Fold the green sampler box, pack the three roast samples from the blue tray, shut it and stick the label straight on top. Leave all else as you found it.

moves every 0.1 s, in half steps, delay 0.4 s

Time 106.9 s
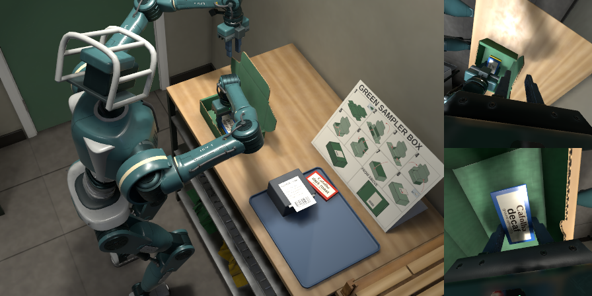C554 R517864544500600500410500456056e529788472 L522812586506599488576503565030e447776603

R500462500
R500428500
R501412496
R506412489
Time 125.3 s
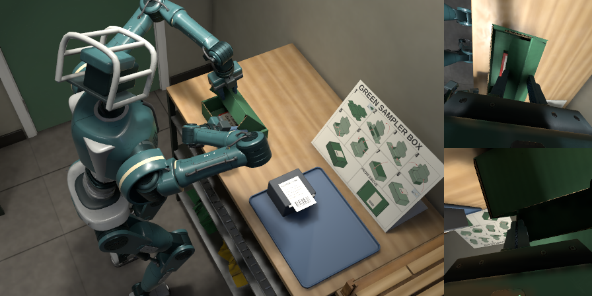C554 R533843519584538538460498592002e533781455 L519828550516598508586482547039e453769594

R493498493497500508516 L498502498
R484498485491500519500 L498500498
R470498473483500532500 L500498500
R462496461475500545500
R487494439474500547500
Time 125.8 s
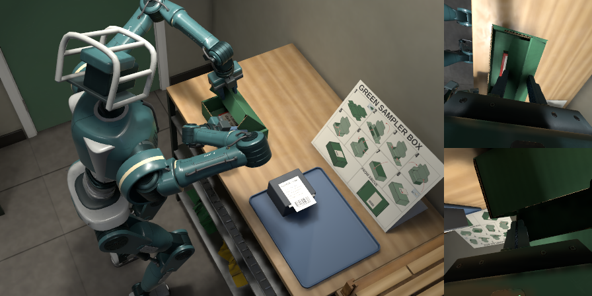C554 R533843519584539537460498592003e533781455 L519828550516598509586482547038e453769594

R523490421479498543500e483490351 L500500500500500498500
R538486415484496546500e471506329 L502508500503498494500
R539484419492494549500e459530339 L500516498508498489500
R547488424494492548500e455540367 L491528494514498476500
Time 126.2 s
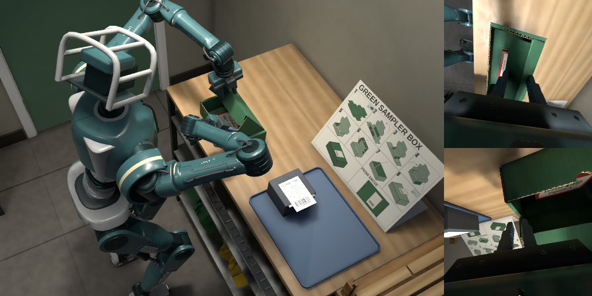C554 R526841512570565529461501592018e533777445 L519828550515599508587483547037e453769594

R557492424495492544500e457542400 L483538491518500464500
R563494423494494536500 L477542490520500461500
R567496424493496529500 L479544493522500461500
R571498424494496523500 L481546493522500461500
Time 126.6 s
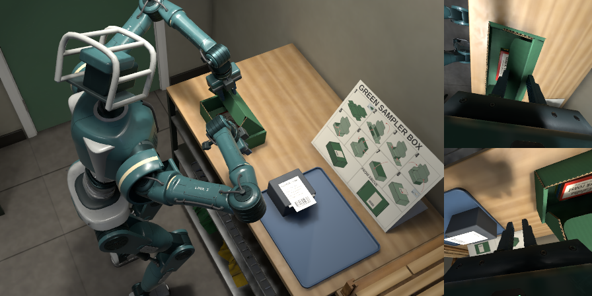C554 R534838494542588524458495591018e527778411 L518829549522597513585475547037e453769594

R571496424497496520519 L485544494518500466508
R571496424499496516500 L485530494504500488500
R569498426502496512500 L485516492492500515500
R566496428506496511500e488506486 L483510491486498526500
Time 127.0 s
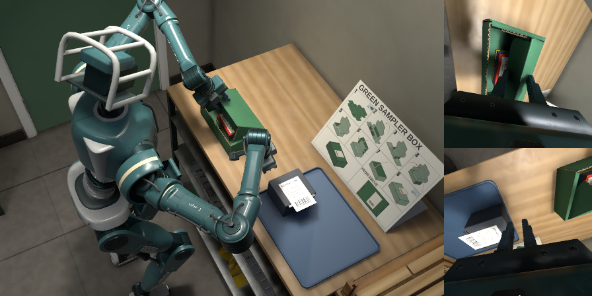C554 R549837477516596522457487589018e519787394 L514837547549582528572443539037e451766593

R564496429512496512500 L483508491485500528514
R561496433518496513500 L487508494483500532500
R559500437522496516500 L489510494480500535500
R553500446525494520500 L491512494482500534500
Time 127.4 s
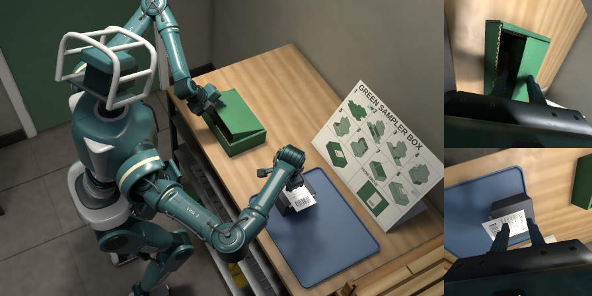C554 R562836462505597523456482588037e516791389 L512842546554579530569438538038e454767591

R548504453530494525500 L493514495482500534500
R530520476536494530500 L494518497483500532500
R512532498537494532500 L496520497483500528500
R500530512523496520500 L498520498489500520500
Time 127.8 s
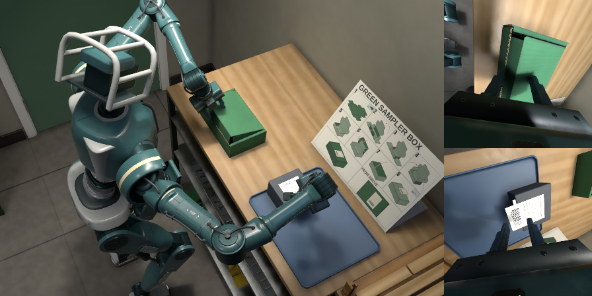C554 R577835446491592538457462582037e516793388 L508844544531593517582464545052e453769594

R494524515507498507500 L500518500494500511500
R494512509 L500512500
L500506500500500502500
hold
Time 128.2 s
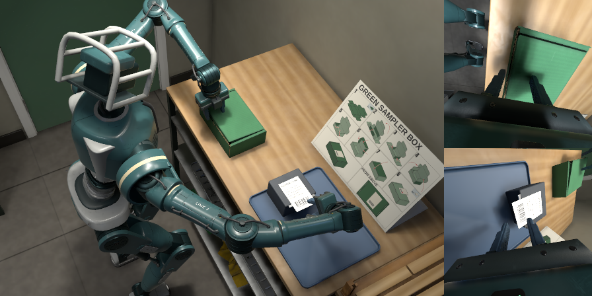C554 R582839442472577557464436568037e524796397 L507847543512599506587487548052e455775596

hold
R498510514500502500500
R496522526
R494528527500502500500
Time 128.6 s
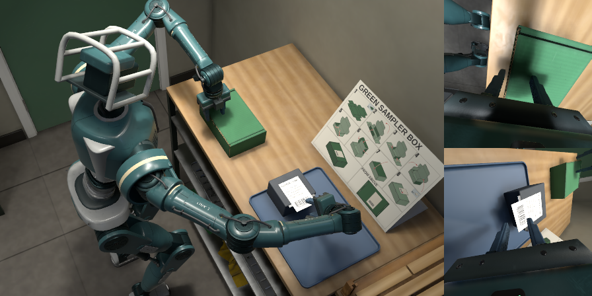C554 R581842444469574559466433566037e525798398 L507849543507600503587492548052e456777596

R492528525
R491522519
R492514515
R494494515
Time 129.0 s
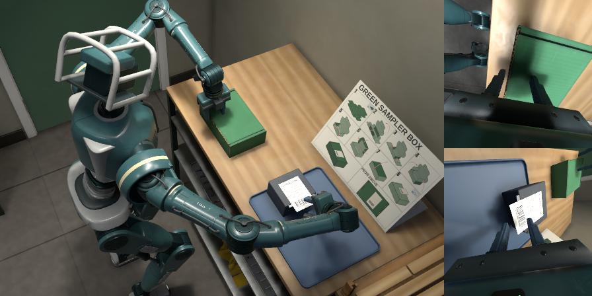C554 R581846448469574560466433566037e524798398 L507849543507600503587493548052e456778596

R494474513
R497474508
R498486502500500500484
R500492502
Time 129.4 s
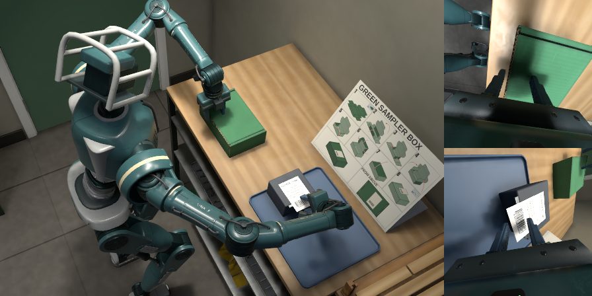C554 R579849452469574560467433566037e524800397 L507849543507600503587493548052e456778596

R497494504500500500477
R498500502
R500506500
R500506500500500502493
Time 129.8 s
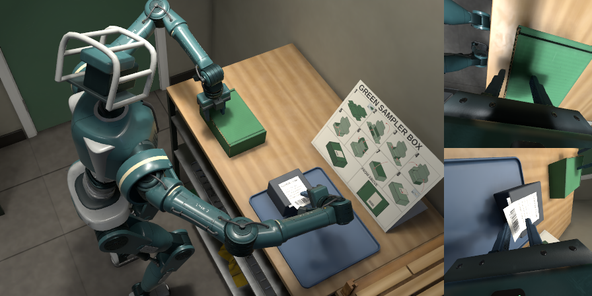C554 R578845453470574560466433566027e523799397 L507849543506600504587493548052e456778596

hold
hold
hold
hold
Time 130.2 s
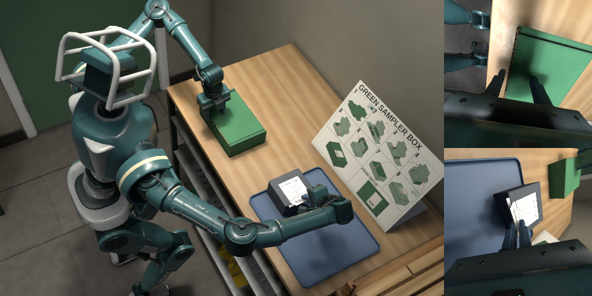C554 R578845453470574560466433566002e523798396 L507849543507600503587493548052e456778596

hold
R500502498
hold
hold
hold
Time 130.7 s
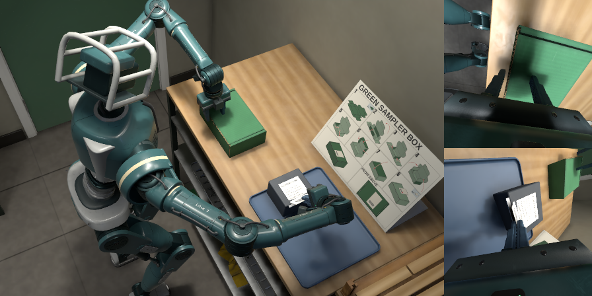C554 R578845453470574560466433566000e523798397 L507849543507600503587493548052e456778596

R497482504e498486500 L504468515500500502500
R497464508 L511440534499500504460
R494452509 L518448562497500504460
R497452508 L525478583497500504460
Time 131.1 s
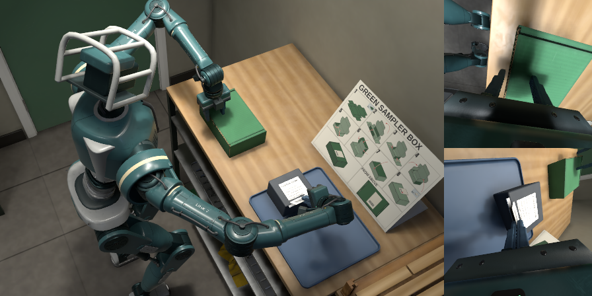C554 R578845453470574560467433566000e523799397 L507849543507600503587493548052e456778596

R497450508 L530494592497500504460
R494450509 L528498588499500504500e483508516
R492450513 L524498577499500504500
R487454518498496498500 L519498560499500504500
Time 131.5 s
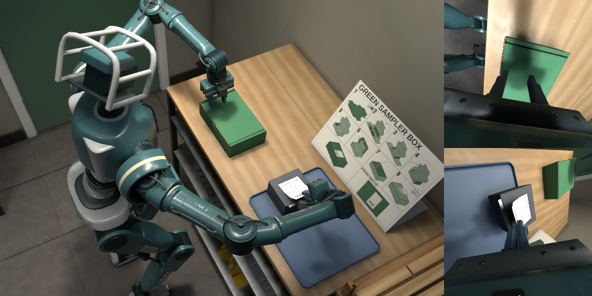C554 R577837454470574560467433567000e523796396 L510840553504600502587495548037e452776599

R479462527487478492500 L512500536
R472470536474460484500
R469482542464444472500
R465490543461434463500e514454549 L500500500500500500500
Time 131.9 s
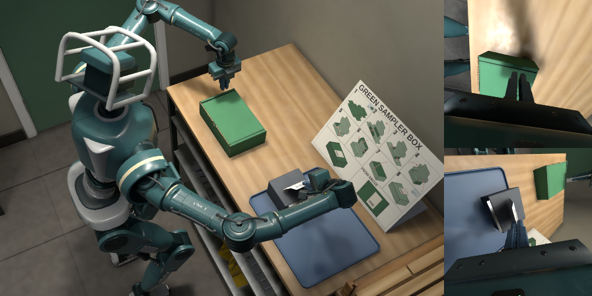C554 R576826456470575559466434567000e523793397 L515839571501600500588499548001e448778603

R464496545466432458500e506456537 L500500500
R464498545474432457500
R464500547486430473500
R464500547497430491500
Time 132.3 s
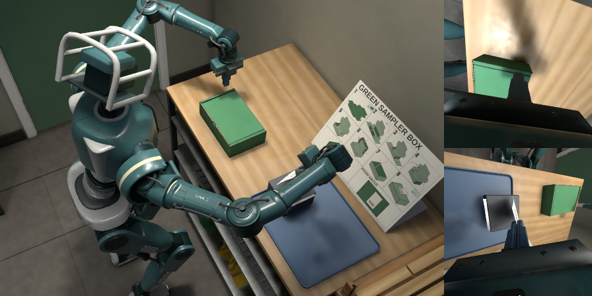C554 R570820464468590531435456561000e526786404 L516840574500600500588500548000e448779603

R462502547500430500500
R462500547500432500500
R462500547500430500500e510488540
R464502547500430502500
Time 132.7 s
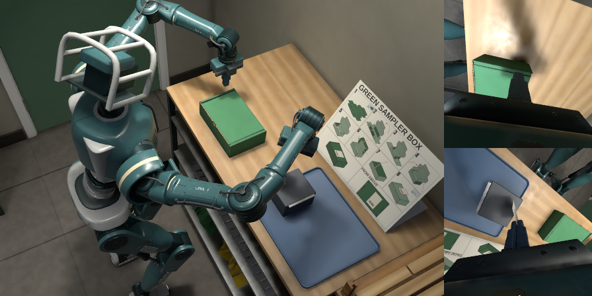C554 R562820475483599503404483521000e527779411 L516839574500600500588500548000e448779603

R464500545500432500500
R462500545500430500500
R462500545500430500500
R464500545500430500500
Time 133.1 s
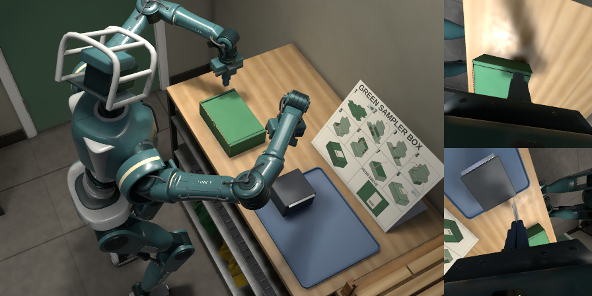C554 R554820485484599494407483469000e530777420 L516839574500600500588500548000e448779603

R466500545500430500500e501490543
R466500545500430500500e495478542
R467500543500432500500e492474539
R467500541500432500500e494484538
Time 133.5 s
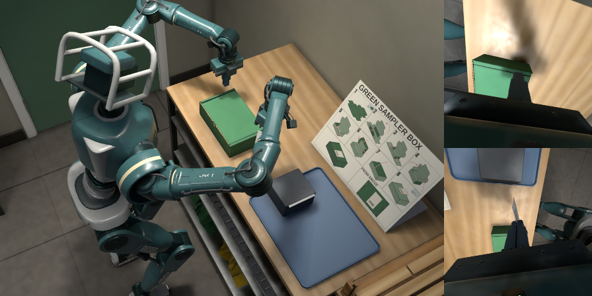C554 R545820495489598487436483425000e532776429 L516840574500600500588500548000e448779603

R469502540500430500500
R471504542500428500500
R473508542500430500500
R473510540500432500500
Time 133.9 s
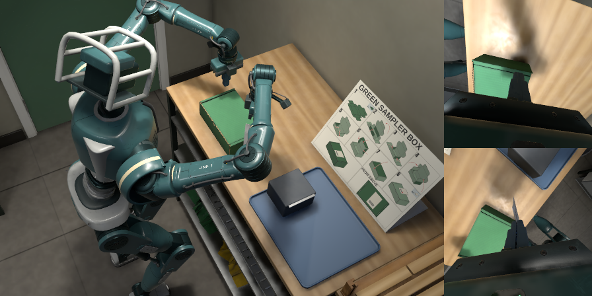C554 R539820503496598483477482404000e531772438 L516840574500600500588500548000e448779603

R478510537502430500500
R480510537500430498500e498502526
R482512536493432493500e492494535
R482512534486430484500
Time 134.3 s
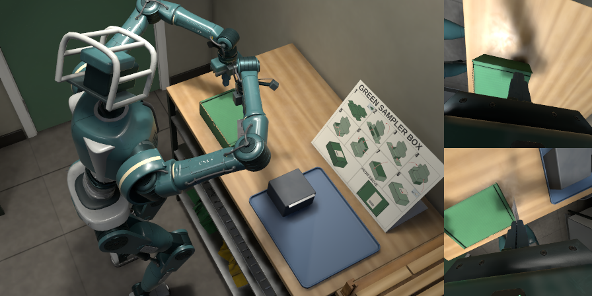C554 R532821514506598483535482408000e531772447 L516840574500600500588500548000e448779603

R485514532482430471500
R487514530482430461500
R489512529487430455500
R490510527491432454500
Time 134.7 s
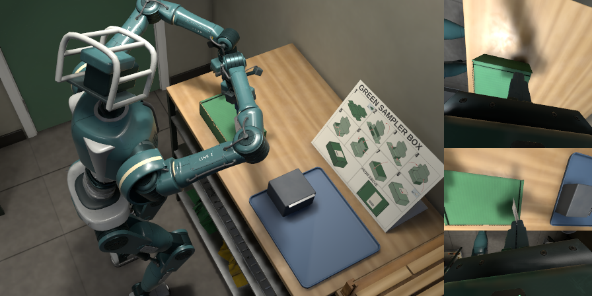C554 R528823521515598487573480434000e530773454 L516839574500600500588500548000e448779603

R490510523499432453500
R490510523505430454500
R493508519509434457500
R493506517512442461500
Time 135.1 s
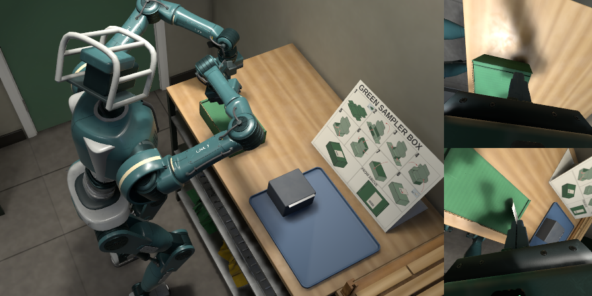C554 R525826527547588492586452483000e527770462 L516840574500600500588500548000e448779603

R494506513510464477500
R494504511
R497502508
hold
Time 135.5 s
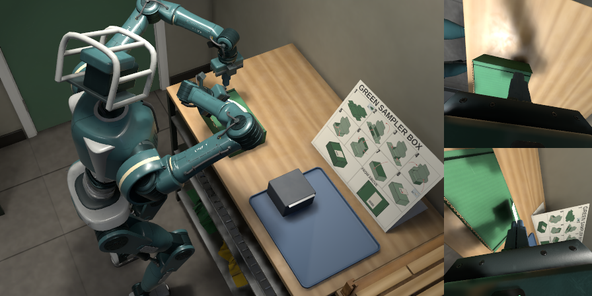C554 R522829533572563530558422525000e526767461 L516840574500600500588500548000e448779603

hold
hold
R500514500 L518502464
R496528499 L537504431
